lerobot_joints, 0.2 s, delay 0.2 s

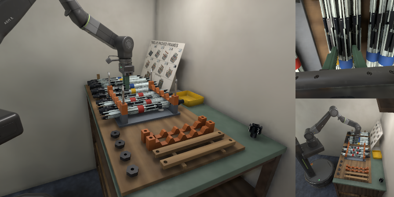R joints 22 61 59 0 60 -158, 632 -298 63, 0 0 -100, 70 71 1, 31. Torso joints 443. Base. Camera -151 -734 343, 87 34 -37, 37 -93 1
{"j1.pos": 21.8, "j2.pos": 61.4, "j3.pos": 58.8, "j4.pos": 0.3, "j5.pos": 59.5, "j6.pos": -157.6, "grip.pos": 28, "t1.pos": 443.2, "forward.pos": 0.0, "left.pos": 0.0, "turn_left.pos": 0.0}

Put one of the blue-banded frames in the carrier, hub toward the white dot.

{"j1.pos": 21.8, "j2.pos": 60.3, "j3.pos": 58.8, "j4.pos": 0.1, "j5.pos": 60.8, "j6.pos": -157.5, "grip.pos": 0, "t1.pos": 443.2, "forward.pos": -0.1, "left.pos": 0.0, "turn_left.pos": 0.0}
